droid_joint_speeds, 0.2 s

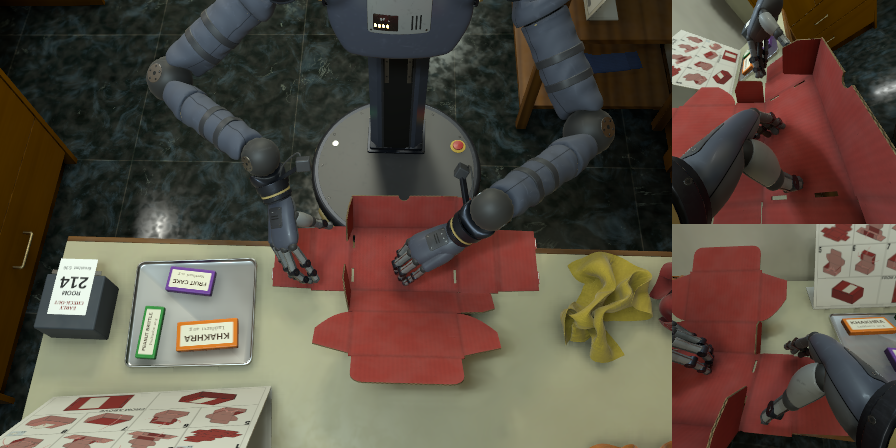R joints 34 52 -46 118 38 -53 81, 533 -141 43, 12 61 -79, 98 -19 0, 96, tips 15 -12 123, 21 105 124, 4 106 125, -13 107 122, -28 104 102. L joints 48 30 -48 96 70 -73 -27, 532 65 17, 2 0 -100, -29 96 -1, 81, tips 14 0 124, 21 -97 126, 4 -95 125, -12 -97 122, -28 -96 106. Torso joints 614. Base. Camera 1015 6 1218, -42 -9 -90, -7 100 -7

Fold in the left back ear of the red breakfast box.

[0.00, 0.01, 0.00, 0.01, 0.00, 0.00, 0.01, 0.00, 0.000, 0.000, 0.000, 0.000, 0.000, 0.000, 0.000, 0.000, 0.000, 0.000, 0.000, 0.000, 0.000, 0.000, 0.000, 0.00, 0.00, 0.00, 0.00, 0.00, 0.00, 0.00, 0.31, 0.005, 0.008, 0.000, 0.000, 0.000, 0.000, -0.002, -0.005, 0.000, 0.000, 0.000, 0.000, 0.000, 0.000, 0.000, 0.000, 0.000, 0.000, 0.00]
